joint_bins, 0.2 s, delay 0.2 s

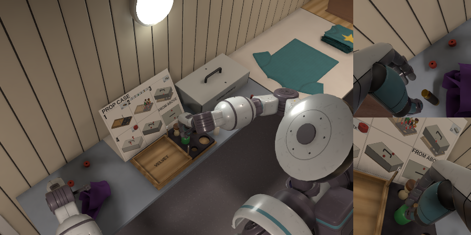R joints 87 36 -71 118 28 -100 85, 698 -67 897, 4 -1 -100, 95 -30 5, 6, tips 22 44 153, 30 67 155, 6 74 155. L joints 58 62 -18 92 60 -67 8, 773 553 933, 3 0 -100, -100 5 -3, 45, tips 22 -25 154, 30 -91 155, 6 -90 155. Torso joints 435. Base. Camera -4 646 2230, 47 -44 -77, -68 -73 0

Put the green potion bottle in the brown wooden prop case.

127 128 128 127 127 129 128 0 128 128 128 128 128 128 128 128 128 128 128 128 128 128 128 128 97 128 128 128 128 128 128 128 128 128 128 128 128 128
